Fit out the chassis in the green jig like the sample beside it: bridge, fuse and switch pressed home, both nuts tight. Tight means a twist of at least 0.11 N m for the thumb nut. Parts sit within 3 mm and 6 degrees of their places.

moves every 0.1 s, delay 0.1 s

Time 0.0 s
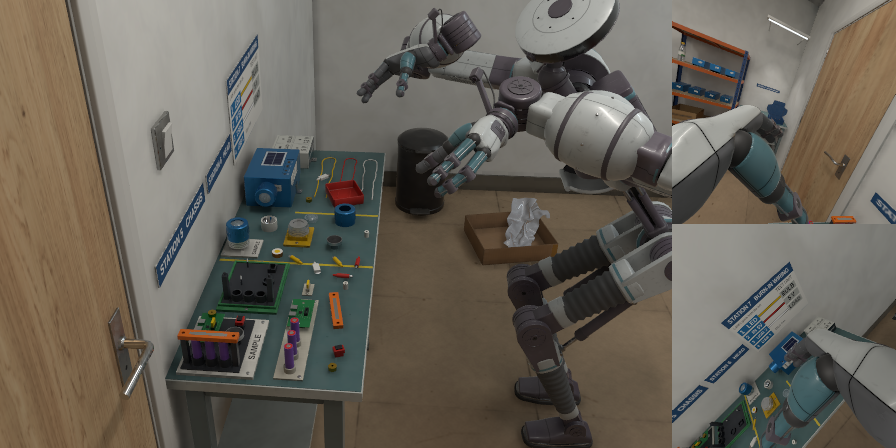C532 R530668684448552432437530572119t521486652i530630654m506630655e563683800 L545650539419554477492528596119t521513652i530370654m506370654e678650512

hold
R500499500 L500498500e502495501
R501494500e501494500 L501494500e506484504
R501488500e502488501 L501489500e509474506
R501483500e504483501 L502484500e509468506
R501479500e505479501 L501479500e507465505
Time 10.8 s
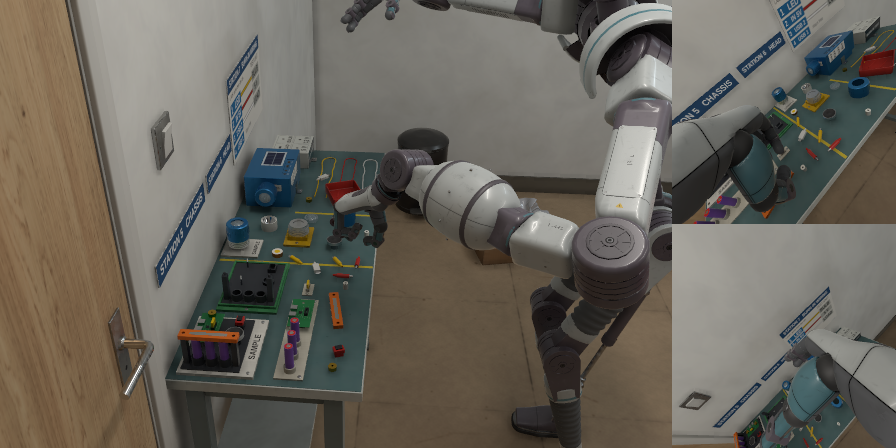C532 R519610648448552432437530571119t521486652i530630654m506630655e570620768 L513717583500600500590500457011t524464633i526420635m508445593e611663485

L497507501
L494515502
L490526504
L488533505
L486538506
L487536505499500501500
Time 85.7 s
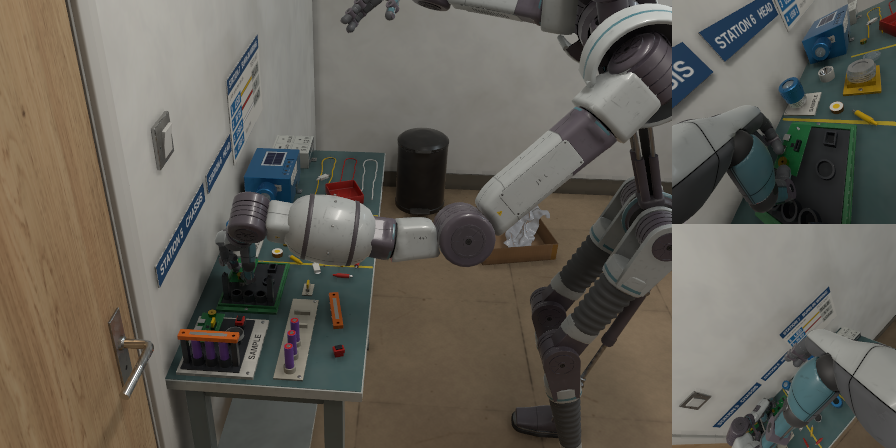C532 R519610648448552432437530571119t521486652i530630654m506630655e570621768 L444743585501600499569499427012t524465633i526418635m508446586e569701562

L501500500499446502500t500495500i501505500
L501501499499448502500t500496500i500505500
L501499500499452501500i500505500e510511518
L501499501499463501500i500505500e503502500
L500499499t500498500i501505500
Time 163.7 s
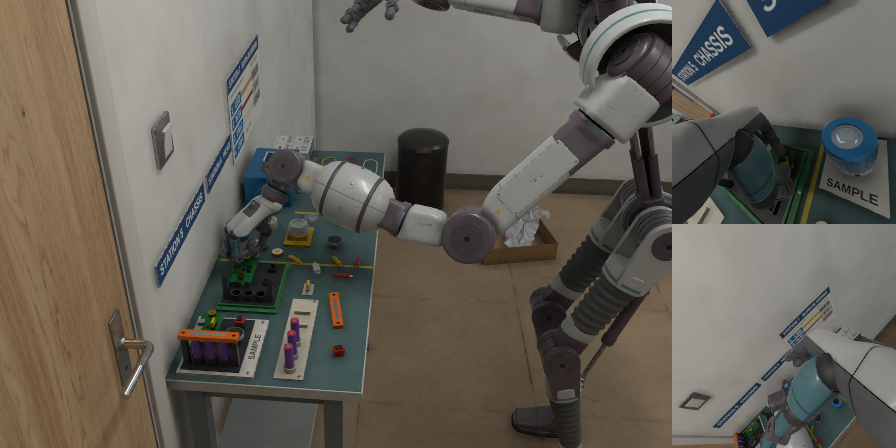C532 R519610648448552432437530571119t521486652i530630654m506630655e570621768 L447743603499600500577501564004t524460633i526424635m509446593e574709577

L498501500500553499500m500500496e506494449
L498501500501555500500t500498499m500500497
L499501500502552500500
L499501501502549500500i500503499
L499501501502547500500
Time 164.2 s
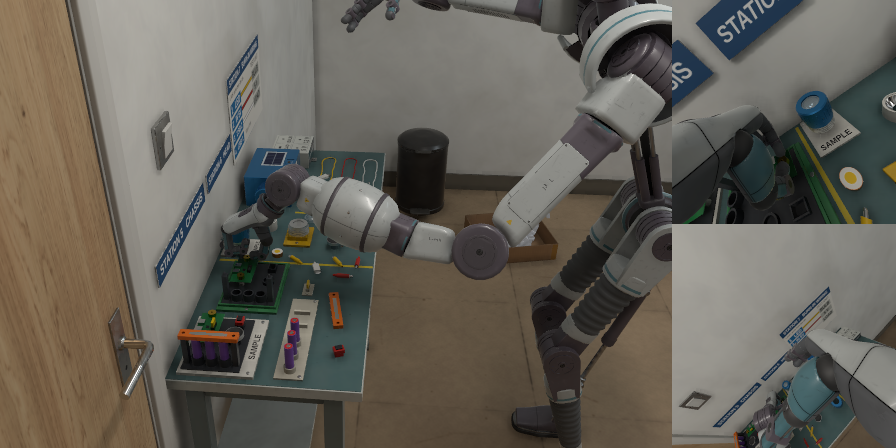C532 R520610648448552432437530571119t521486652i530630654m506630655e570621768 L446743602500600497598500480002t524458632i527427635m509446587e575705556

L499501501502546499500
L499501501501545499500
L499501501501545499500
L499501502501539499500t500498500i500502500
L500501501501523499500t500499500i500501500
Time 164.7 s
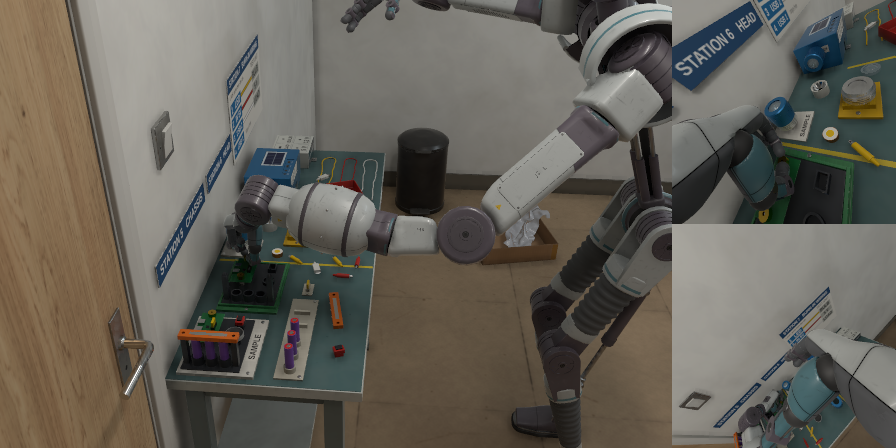C532 R519610648448552432437530572119t521486652i530630654m506630655e570621767 L445743603499600498554499416002t524459632i527427635m509446587e564692553

L500501501501503499500t500501500i500499500
L501500499500481499500
L501499499500465500500t500501500i500498500e527528488
L501499499500456501500t500502500e533537496
L501498500501454501500t500504500i499495500
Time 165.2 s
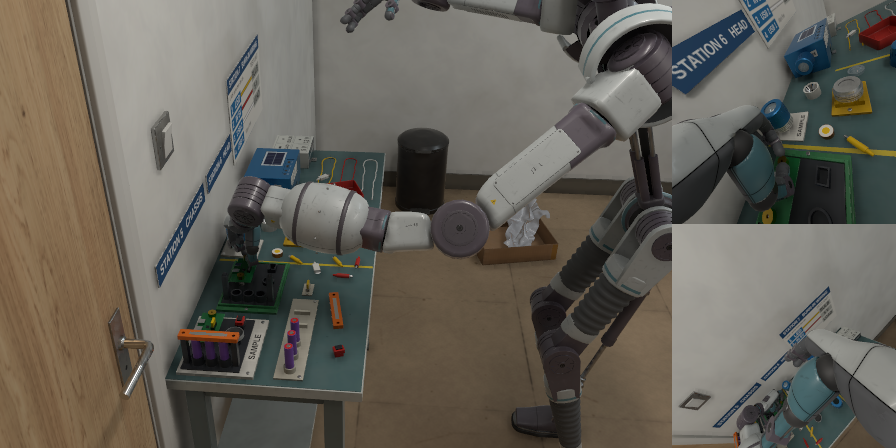C532 R519610648448552432437530571119t521486652i530630654m506630655e570621768 L445743603500600498551498414003t524460632i527426635m509446587e565693553

L501499500501453501500t500505500i499494500m500500502e526531509
L501499499500452501500m500500504
L501500500499451501500t500498501i500501501m500500506
L501500500499448501500t500496501i500504501
L501501501499445501500i500505500
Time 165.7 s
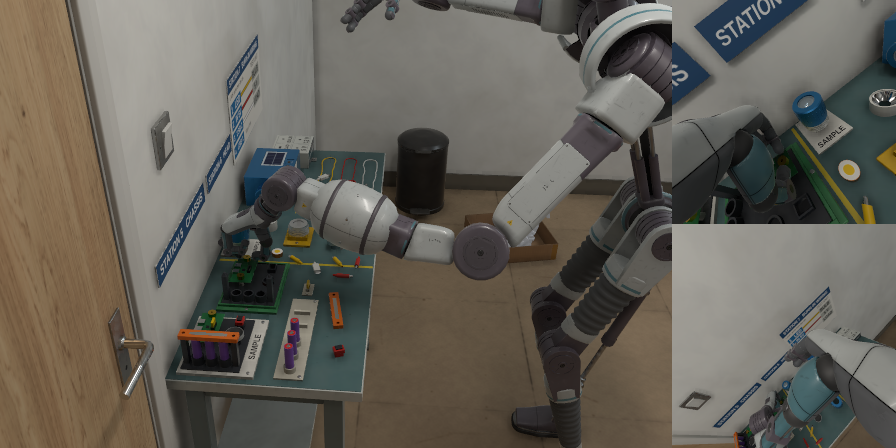C532 R519610648448552432437530571119t521486652i530630654m506630655e570621768 L446743602501600500599499485011t524464633i526420635m509446591e576707559

L502501502499447501500t500497500i501505500e493503539
L501499502498452501500t500497500i501505500e483489524
L500498500497467501500i500500499e483485510
Lt500497500i500499500
L501501499499508500500t500501500i500501500
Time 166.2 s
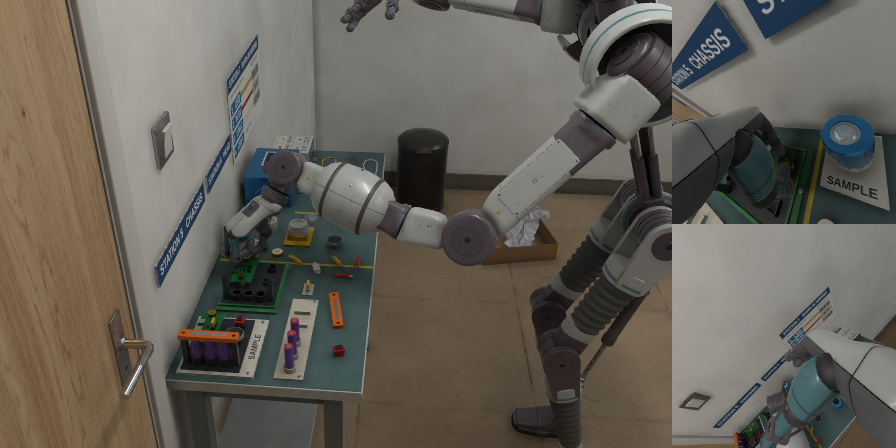C532 R519610648448552432437530571119t521486652i530630654m506630655e570620768 L446743603499600500578501562003t524459634i527426636m509446593e573707574

L500501500500528500500t500498499i500505499m500500498e510506477
L499501499500544500500m500500497
L498501499500552500500i501505498m500500496
L498501500500554500500t501497498i501505498m500500496
L498501501501551499500m500500496
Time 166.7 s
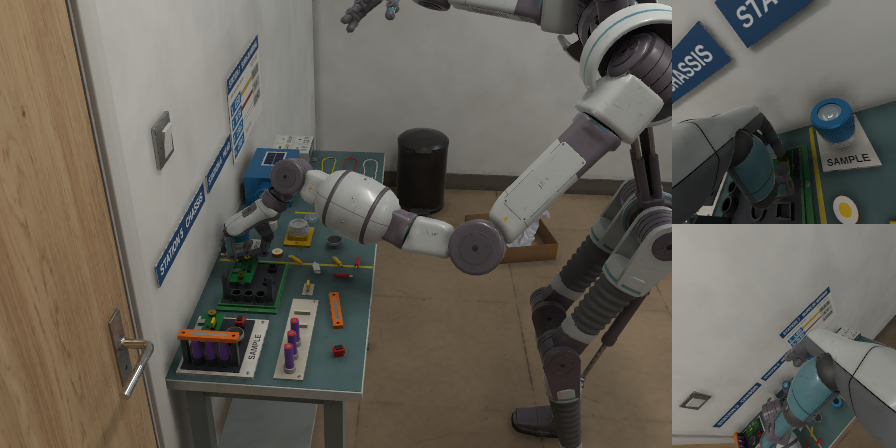C532 R520610648448552432437530571119t521486652i530630654m506630655e570621768 L446743602500600498598501518002t524458633i527427635m509446590e576707562

L499501501502548499500m500500497
L499501501502546499500t500496499i501505498m500500497
L499501501502546500500
L499502501501545500500
L499502502501545499500t500494498i501507497m500499498
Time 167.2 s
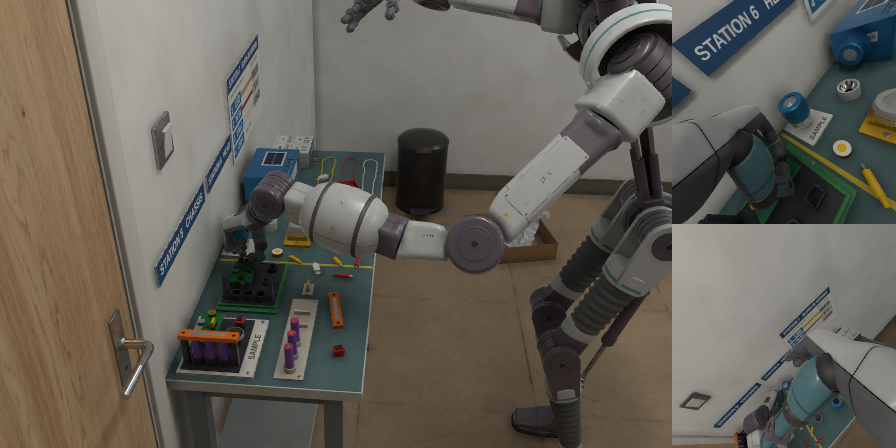C532 R519610648448552432437530571119t521486652i530630654m506630655e570621768 L445743603499600498579499439002t524459633i527427635m509446585e570696550

L500502502501541499500t500496498i501505498
L500502502501527499500t500498499i500502499m500501500
L500501501501508499500t500501500i500499500m500501501
L500500500500485499500
L500499499500467500500t500501500i500498500
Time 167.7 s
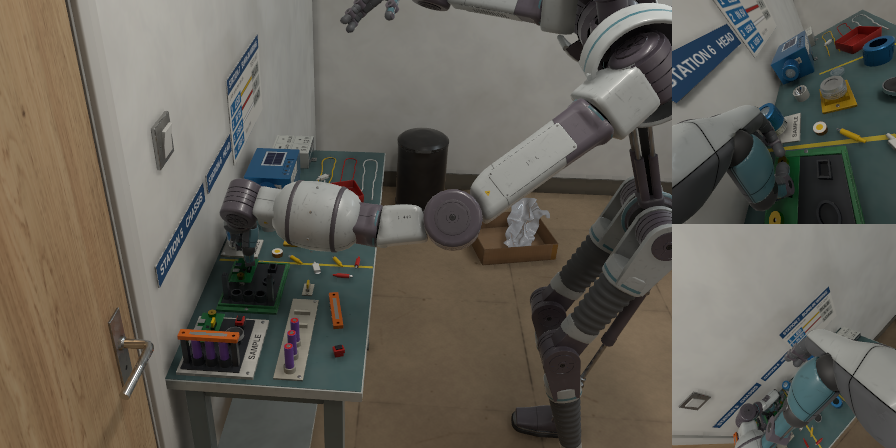C532 R519610648448552432437530571119t521486652i530630654m506630655e570621767 L445743603499600499536499407002t524459632i527427635m509446584e560686555

L501498499500458501500t500501500i500498500e532536490
L501498499501455501500t501503500i500496500
L501499500501454501500t500506500i499493500m500500503
L500498500500454501500m500500506e521525511
L501499500499454501500t500503501m500500507
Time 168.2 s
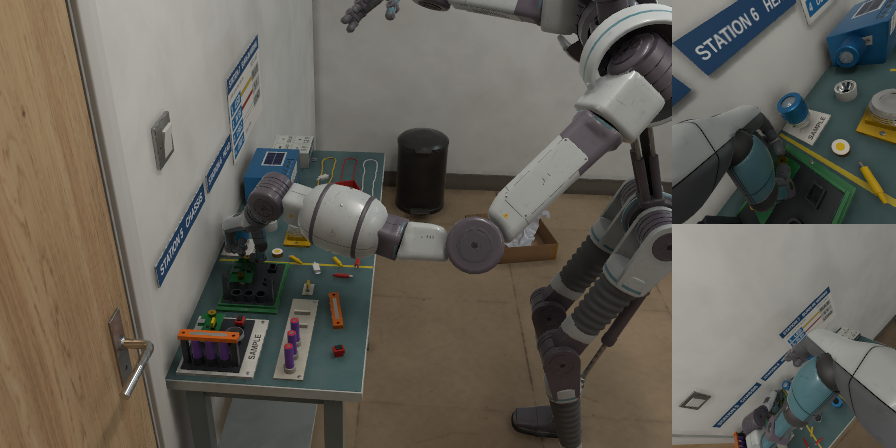C532 R519610648448552432437530571119t521486652i530630654m506630655e570621768 L445743603501600499586499450009t525463632i527422635m509446585e572700552

L501500500499451501500t500496501i500505500m499499506
L501500500499447502500i501505500
L501500501499445502500i501505500
L502500502498449501500t500498500i501505500e491501545
L501498502498459501500i500505500e484491528
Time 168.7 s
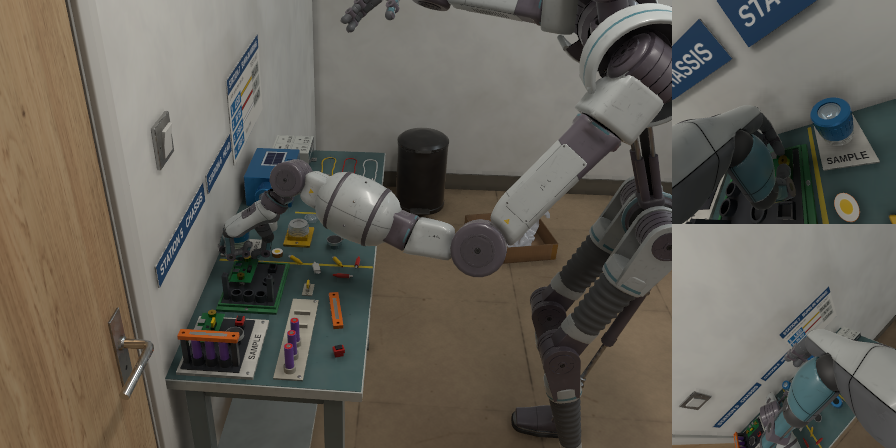C532 R519610648448552432437530571119t521486652i530630654m506630655e570621767 L446743602500600501595500533007t524462633i527423635m508445593e576709568

L500499500498477501500t500498500i499500500
L500500499499498500500t500496500
L500500499499521500500t500496500e507504483
L499500498499538500500t500500499i500501500
L498501499500550500500t500498498i501504498m500501498
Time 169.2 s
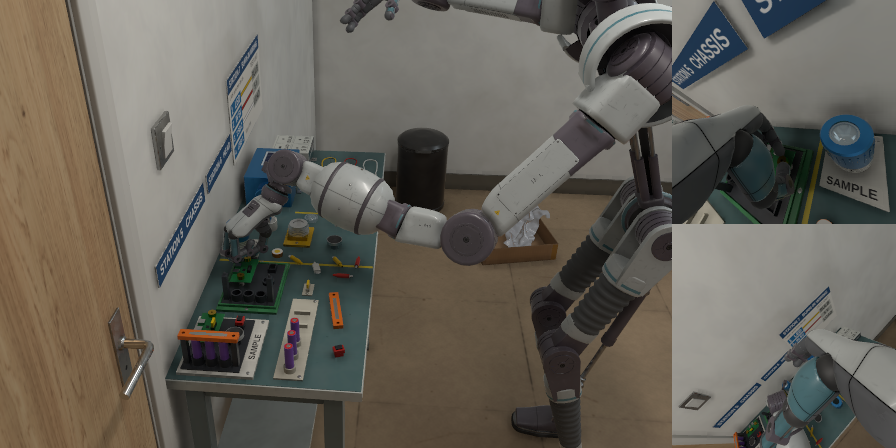C532 R519610648448552432437530571119t521486652i530630654m506630655e570621768 L446743603500600500580500560004t524459634i526425635m508445593e574708573

L497500499501554500500i501505498m501501496
L498500500501552500500t500497499
L498500500502549500500m500500496
L498500501502547500500m500500497
L499500501502546500500m500500497
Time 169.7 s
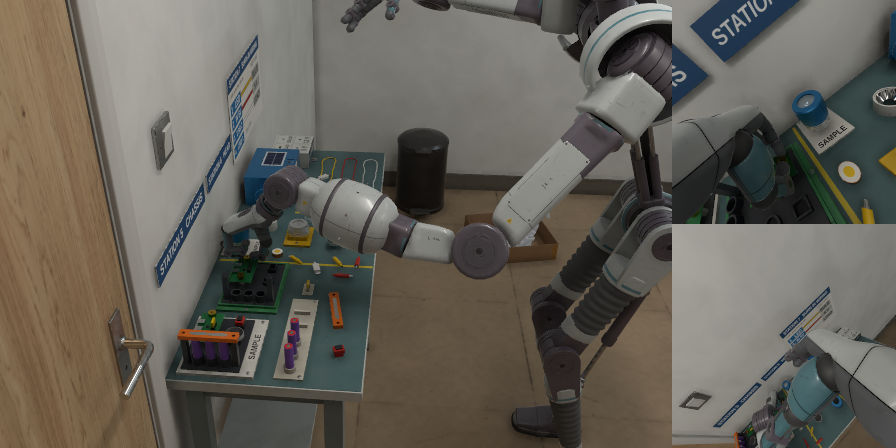C532 R519610648448552432437530571119t521486652i530630654m506630655e570621768 L446743603500600497598500480002t524458633i527426635m509446589e574703553

L499501501502545499500
L499501501501544499500
L499501501501544499500
L499500502501534499500
L499500501501517499500t501496499i501504499m500499498
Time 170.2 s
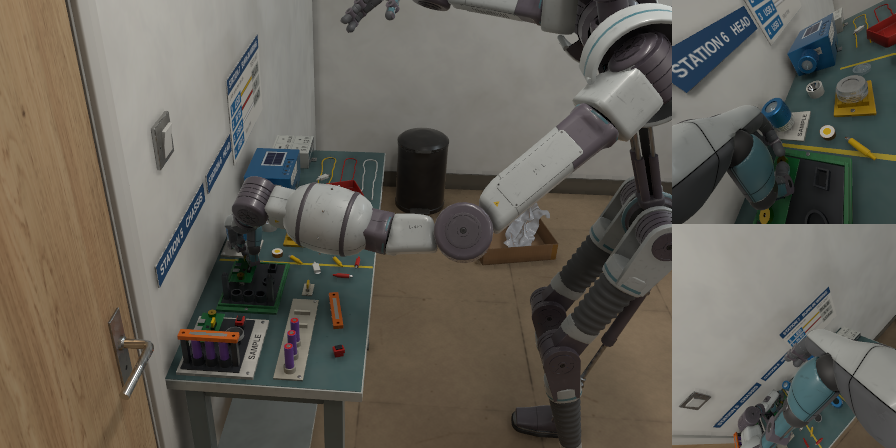C532 R519610648448552432437530572119t521486652i530630654m506630655e570621767 L445743603499600498549499413002t524458633i527426635m509446586e563690553

hold
Lt501495498
Lt501494498i501505498m500500498
Lt500496498i500504498m500500499
Lt500499500i500501500m500500501
L500501500500496500500t500501500i500499500m500500501
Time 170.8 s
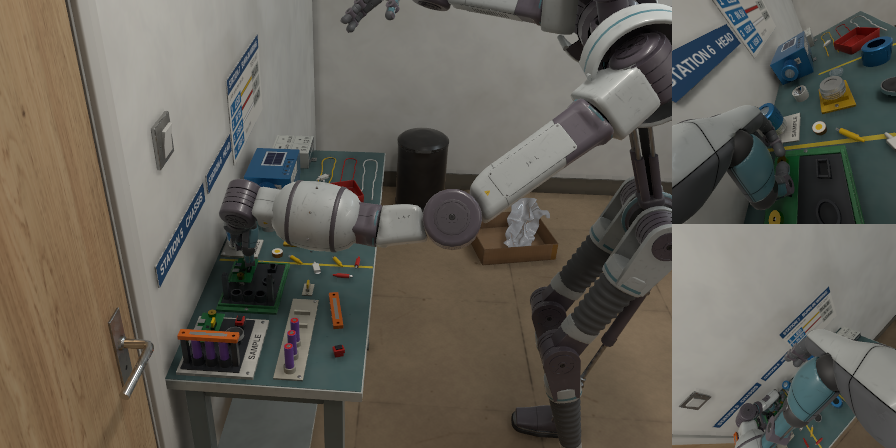C532 R519610648448552432437530571119t521486652i530630654m506630655e570621768 L445743603500600499535499406002t524458633i527427635m509445583e559686556

L500499499500481500500
L500498499500466500500t500501500i500499500e527527483
L501498499500457501500t500501500i500498500e533536492
L501498499500455501500t500504500i499496500
L501499499500454502500t500506500i499493500m500500503
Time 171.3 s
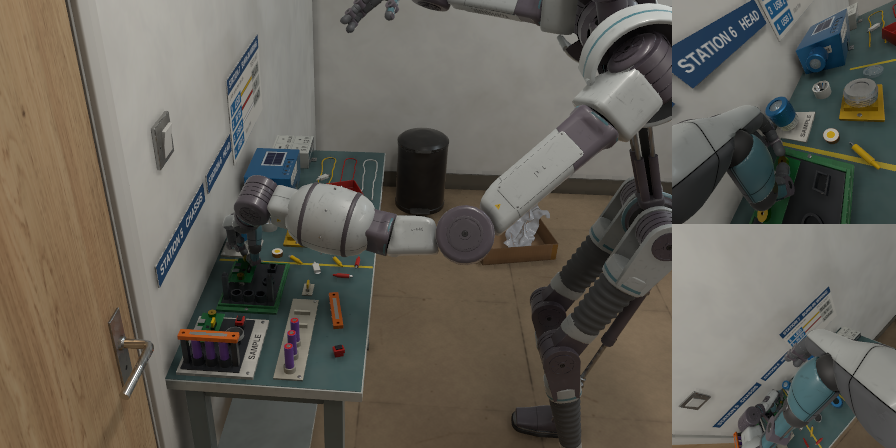C532 R519610648448552432437530571119t521486652i530630654m506630655e570621768 L445743603501600499568499427004t524460633i527425635m509445584e567695552

L501500500500453502500m500501506e521527513
L501501501500452501500t500499500i500501500m500501508
L500500501500450501500t500495500i500505500m500500506
L501500500499446501500
L502501501498446501500t500496500i500505500
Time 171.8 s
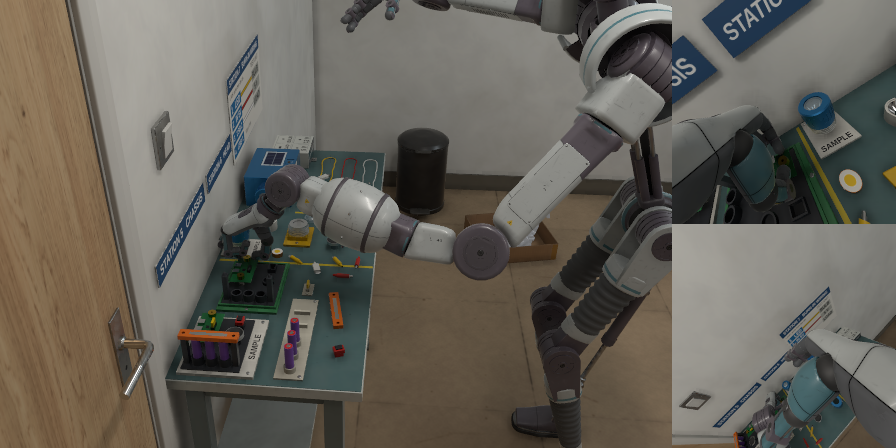C532 R519610648448552432437530571119t521486652i530630654m506630655e570620768 L446743602501600500600500491010t524464633i526420635m509446591e577707560

L501499501498450501500i501505500e487496538
L501499501498463501500i501505500e484490522
L500499499t500497500i500499500
L500501500498504499500t500500499i500501499
L499501500499525499500t501499498i500503498m500500497e508505482
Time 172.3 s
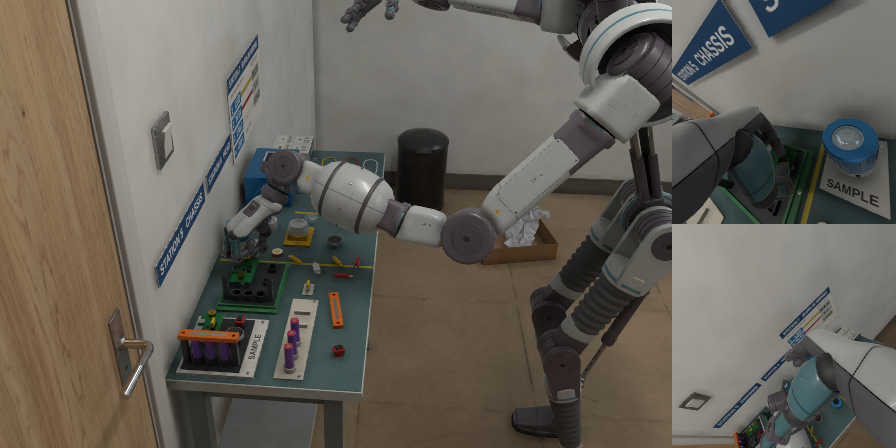C532 R519610648448552432437530571119t521486652i530630654m506630655e570621768 L446743602499600500576501564002t524459633i527426636m509446593e573707575

L499501499499541500500t501499499m500500496
L499501499500551500500i501504499
L499501500500554500500t500498500i501504499m500500496
L498501500501552500500t500497499i501505498m500500496
L499501501502549499500t500496499i501506498m500500496
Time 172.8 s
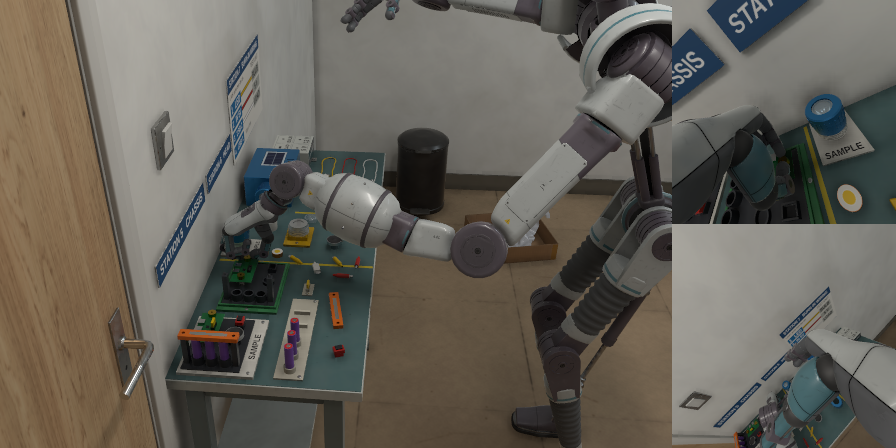C532 R519610648448552432437530571119t521486652i530630654m506630655e570621768 L446743602500600497600500503002t525459632i527427635m509445588e576707560

L499502501502546499500t500495499m500500497
L499502501501545499500i501507497m500500497
L499502501501545499500t500494498
L499502501501545499500i501508497m500499497
L499502501501544499500i501507497
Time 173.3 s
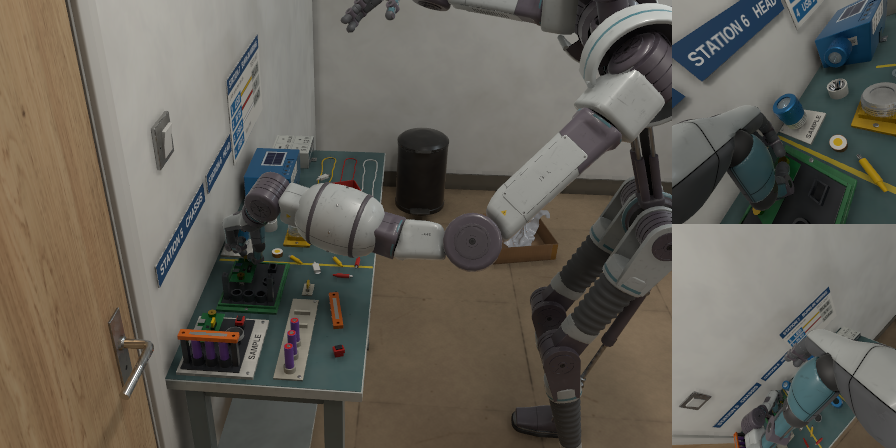C532 R520610648448552432437530571119t521486652i530630654m506630655e570621768 L445743603499600498571499430002t524458633i527427635m509445583e568695551

L500502501501530500500t500498499i500503499m500501500
Lt500501500i500499500m500501502
L500501500500489499500
L500499499500470499500t500501500i500498500
L501499499501458500500t500502500e532535491
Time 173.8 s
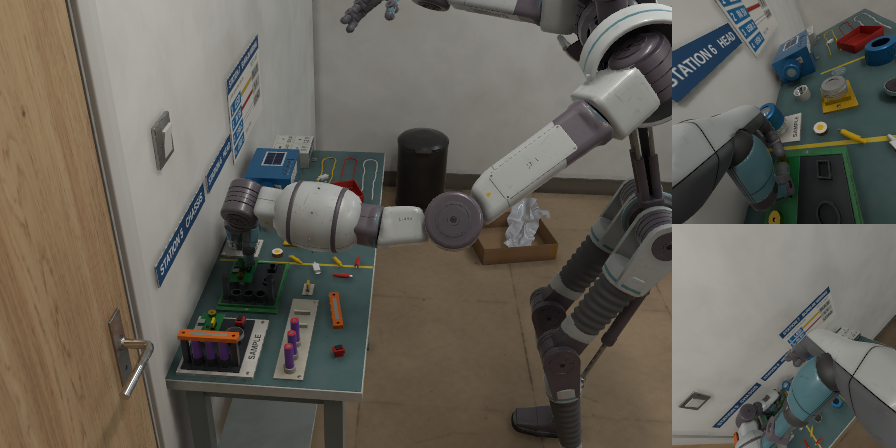C532 R519610648448552432437530571119t521486652i530630654m506630655e570621768 L445743603499600499541499409003t524459632i527427635m509446583e561688555

L501498499501455501500t500503500i500497500
L501499500500453501500t500506501i499493500m500500502e529533506
L501499499500452501500m500500506
L501501501500452501500m500500507
L501500500499450501500t500495500i500505500m500500508
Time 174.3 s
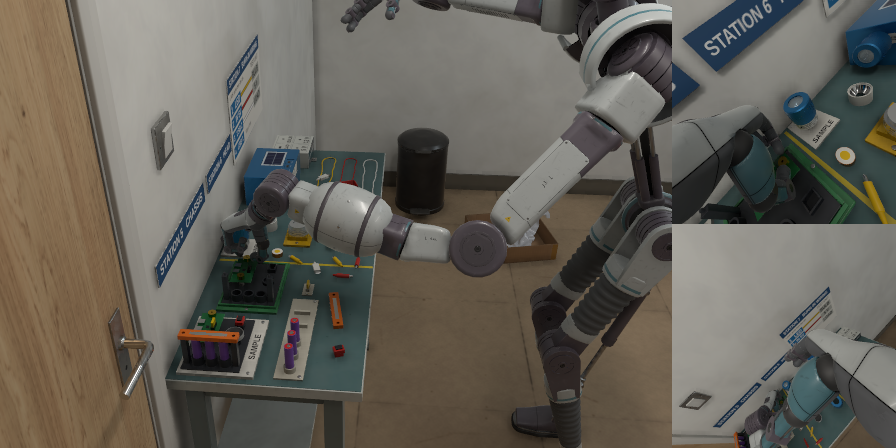C532 R520610648448552432437530571119t521486652i530630654m506630655e570621768 L445742603501600499590499455010t524464633i526421635m509446584e574703555

L501499501499447501500t500495500i501505500
L502501501498445501500i501505500
L501500501498449501500t500498500i501505500e490500544
L501499502498460501500i500505500
L500499500498478501500t500498500i500500499
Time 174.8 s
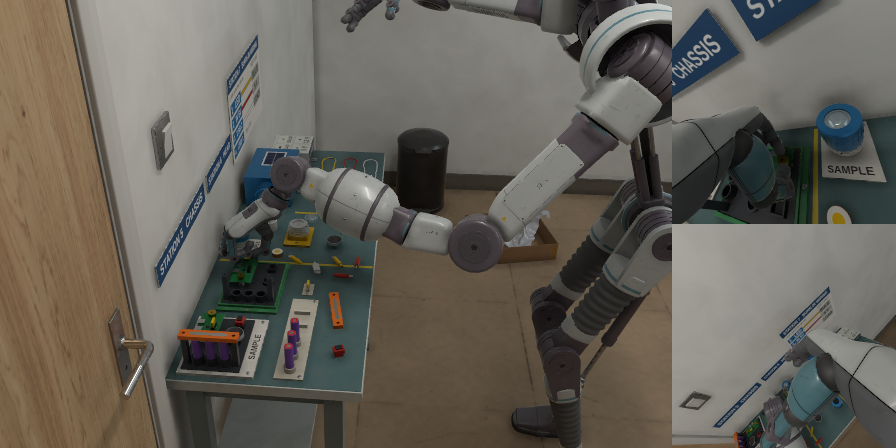C532 R519610648448552432437530571119t521486652i530630654m506630655e570621767 L447743603500600501587500549005t524460633i527425636m509446593e576710574

L500500500498498500500t500497500i500498499
L500500499498521500500t500496500
L499500499499538500500t500499499i500504499m500500499
L499502499500549499500t500499498i500505499m500500497e508497450
L498501499501554499500m500501496
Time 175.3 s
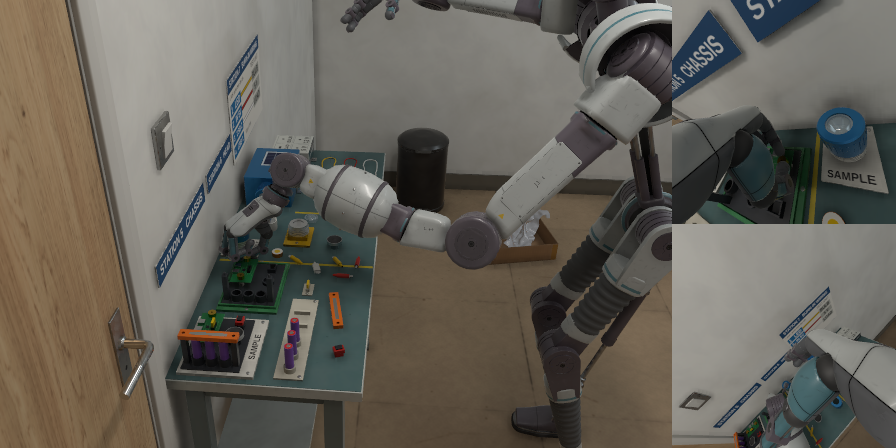C532 R519610648448552432437530571119t521486652i530630654m506630655e570621768 L446743603499600498591501542002t524457633i527425635m509446593e576710571

L498501499501553500500t500498499m500501496
L498501500502549500500t500497499i500504499m500500496
L499501501502546499500t500496499i501504499m500500497
L499502501502546499500i501505498m500500497
L499502501501545499500t501495498m500500497
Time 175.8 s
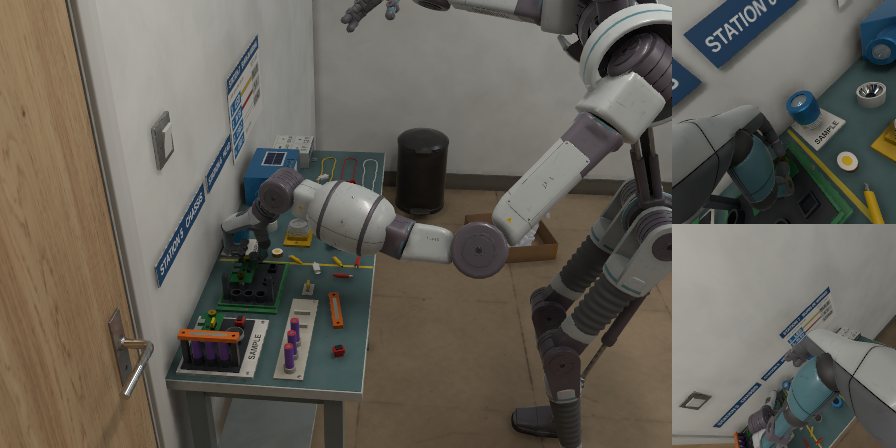C532 R520610648448552432437530571119t521486652i530630654m506630655e570621768 L445743603500600497591499457002t524458633i527427635m509446587e573701552

L499502501501545499500t501494498i501506497m500500497
L499502501501544499500i501507497m500499497
L499502502501533499500t500497499i500503499m500500499
L500502501501516499500t499500500i500500501m500500502
L500501500501494499500t500501500i500499500
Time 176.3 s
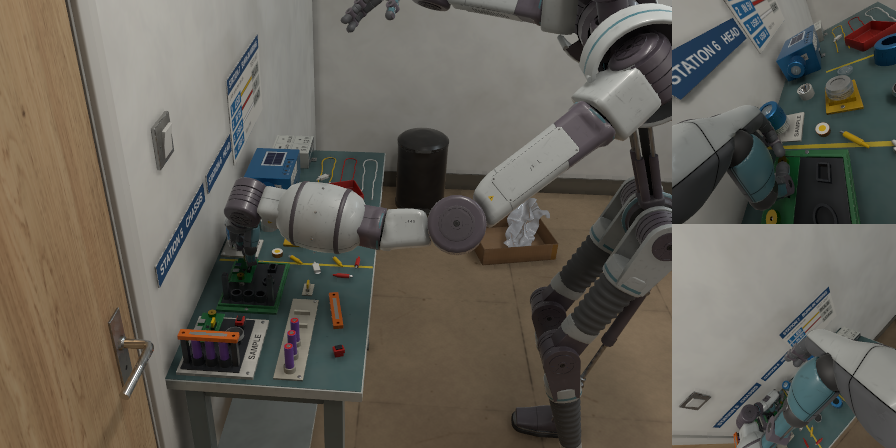C532 R519610648448552432437530572119t521486652i530630654m506630655e570621767 L445743603499600499539499408002t524459633i527427635m509446583e561688556

L501500499500474500500
L501499499500460500500t500502500i500498500e531534490
L501498499501455501500t500502500i500498500e533537499
L501499500501453501500t500505500i499493500m500500501
L500499500500452501500i499493500m500500504
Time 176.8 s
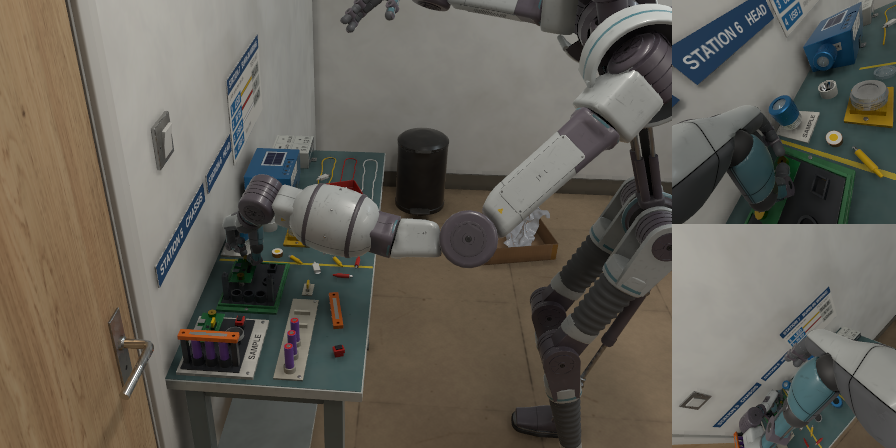C532 R519610648448552432437530571119t521486652i530630654m506630655e570621768 L445743603501600499574499432005t524461633i527425635m509446585e569698554

L501500500500452501500t500504501m500500506
L501500500499450501500t500496501i500505500m500500506
L501501500499447501500i500505500
L501500501499445501500i501505500
L502500502498448501500t500497500i501505500e492503546
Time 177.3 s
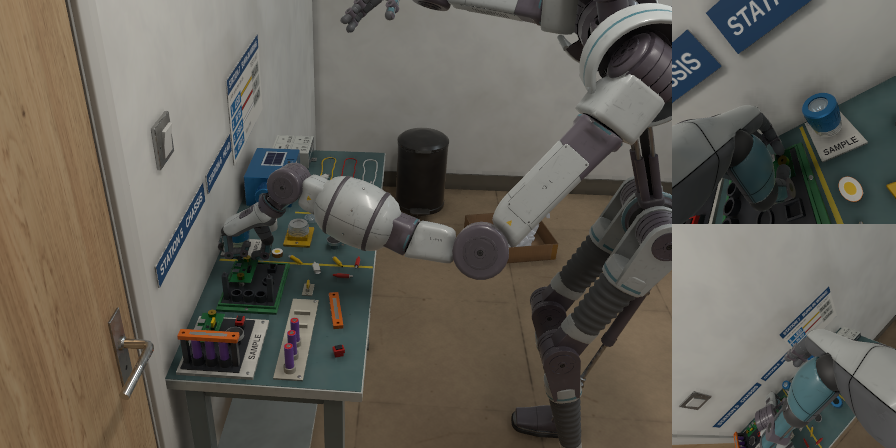C532 R519610648448552432437530571119t521486652i530630654m506630655e570620768 L446743602501600500599499511007t524461633i526423635m509446592e577709564

L501499502498456501500i501505500
L500499501498474501500t500498500i499500500
L500500500498494500500t500502499i500501499
L500500499498517500500t501498498i501504498m500500499
L499500499499535500500m500500497
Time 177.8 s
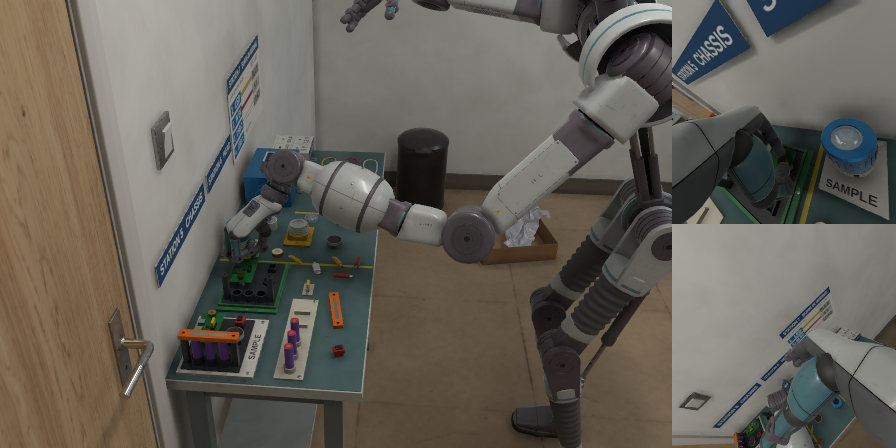C532 R519610648448552432437530571119t521486652i530630654m506630655e570621767 L446743603499600500577501563003t524459633i527425636m509446592e574709579

L499501499500548500500m500500496e509498451
L499501500501554499500t500497499i501504498m500500496
L499501500501553499500i501505498m500500496
L499502500502551500500t500496499m500500496
L499502501502548500500i500506498m500500497
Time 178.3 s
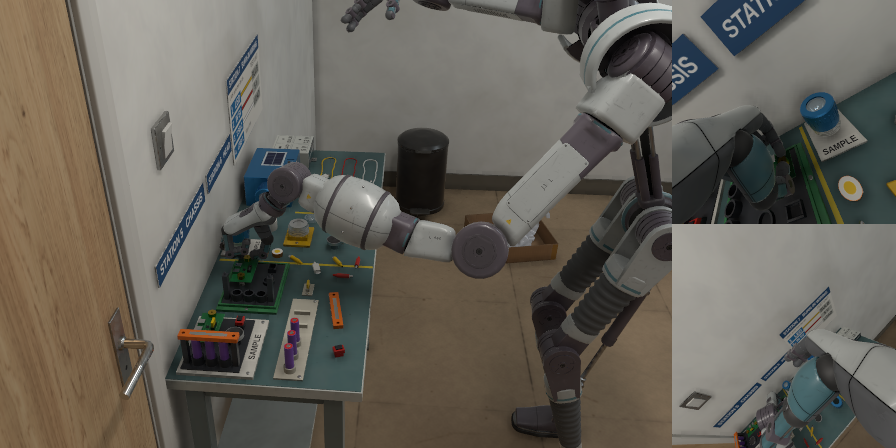C532 R520610648448552432437530571119t521486652i530630654m506630655e570620768 L446743603500600497600500491002t525459632i527427635m509446587e576706559

L499502501502547500500t500495498m500499497
L499502501501545499500t500494498i501507497m500499497
L499502501501545499500
L499503501501544499500t501493497i502508496m500500497
L499502501501535499500
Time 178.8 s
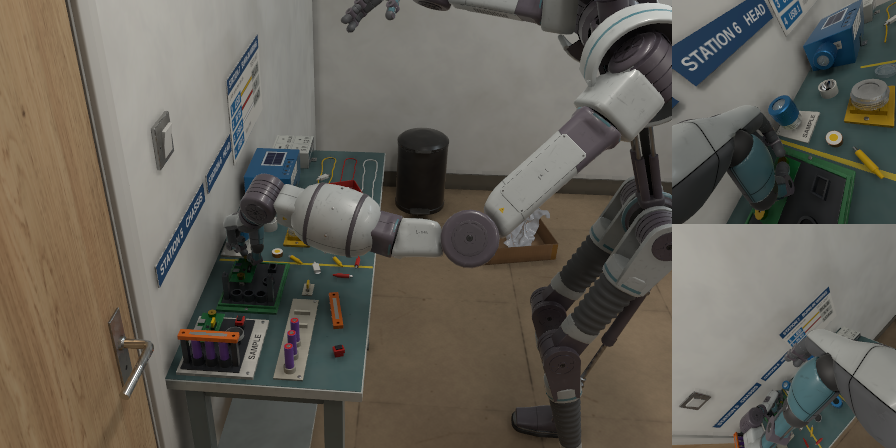C532 R520610648448552432437530571119t521486652i530630654m506630655e570621768 L445743603499600498563499422002t524459632i527427635m509445582e567694553

L500502501501519499500
L500502501m500499498
hold
hold
Lt500496499i500504498
